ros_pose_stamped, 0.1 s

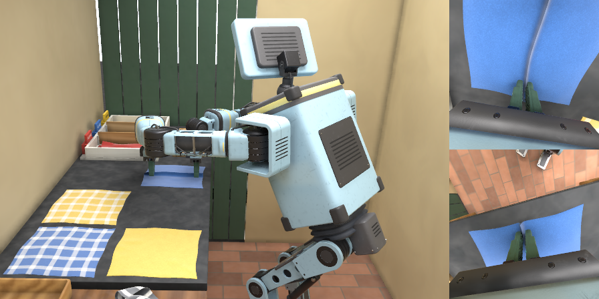R 470 114 814, 0 0 -100, -64 77 0, 8. L 617 235 813, 0 0 -100, -64 77 0, 8. Base. Camera -676 1304 1569, 60 -72 -36, -76 -65 3
right_pose: {position: {x: 0.4705, y: 0.1137, z: 0.8135}, orientation: {x: -0.339, y: 0.941, z: 0.000, w: 0.001}}
right_gripper: {position: 0.0079}
left_pose: {position: {x: 0.6167, y: 0.2354, z: 0.8134}, orientation: {x: -0.339, y: 0.941, z: 0.000, w: 0.002}}
left_gripper: {position: 0.0081}
base: {forward: 0.0000, left: 0.0000, turn_left: 0.000}

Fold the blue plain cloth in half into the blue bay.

right_pose: {position: {x: 0.4702, y: 0.1140, z: 0.8095}, orientation: {x: -0.339, y: 0.941, z: 0.001, w: 0.000}}
right_gripper: {position: 0.0031}
left_pose: {position: {x: 0.6167, y: 0.2368, z: 0.8094}, orientation: {x: -0.339, y: 0.941, z: 0.000, w: 0.002}}
left_gripper: {position: 0.0031}
base: {forward: 0.0002, left: -0.0001, turn_left: 0.000}
